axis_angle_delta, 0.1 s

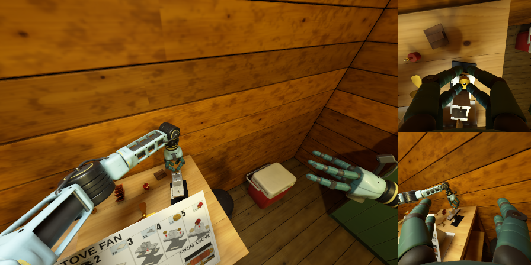R 437 -329 370, 60 80 -7, 73 -58 -37, 112, tips 19 -66 131, 19 66 131, -19 66 131, -19 -66 131. L 586 158 134, 0 0 -100, 40 -92 0, 6, tips 19 11 132, 19 -11 131, -19 -11 131, -19 11 131. Base. Camera 137 4 713, 78 5 -62, 7 -100 0

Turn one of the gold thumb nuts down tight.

right position: 0.1 0.0 0.0
left position: 0.1 -1.2 -0.6; rotation: 0.00 -0.01 -1.00 38.4; gripper: 0.6; thumb: 0.0 0.0 0.0; index: 0.0 0.0 0.0; middle: 0.0 0.0 0.0; ring: 0.0 0.0 0.1
base: 0.0 0.0 0.0
